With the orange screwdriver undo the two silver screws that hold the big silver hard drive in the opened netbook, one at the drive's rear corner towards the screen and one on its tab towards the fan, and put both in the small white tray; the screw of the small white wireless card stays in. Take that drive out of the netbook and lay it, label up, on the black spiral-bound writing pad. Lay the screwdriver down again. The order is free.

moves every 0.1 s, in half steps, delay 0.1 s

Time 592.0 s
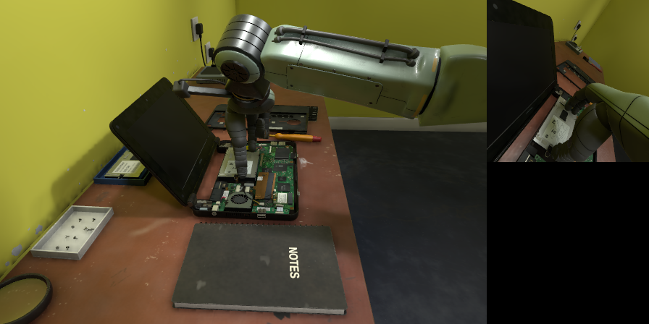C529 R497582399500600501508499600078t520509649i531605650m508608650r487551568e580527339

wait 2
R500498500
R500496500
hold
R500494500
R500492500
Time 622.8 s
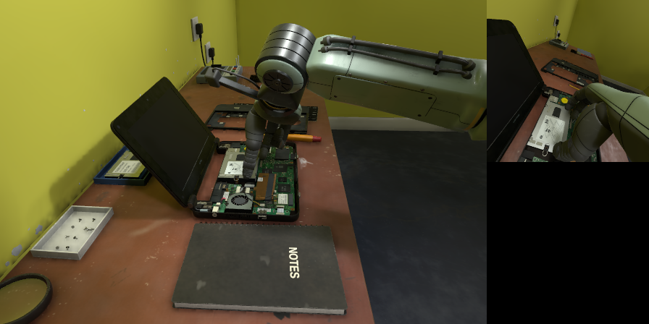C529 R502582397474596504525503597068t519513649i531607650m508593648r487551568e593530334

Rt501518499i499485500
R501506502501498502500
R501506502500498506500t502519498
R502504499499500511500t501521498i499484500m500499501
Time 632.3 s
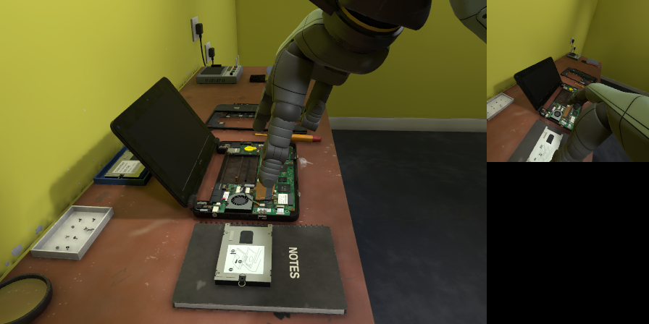C529 R506546340465593497505505600115t519487647i531625649m508626650r487548580e604531329

hold
hold
hold
hold
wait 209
done
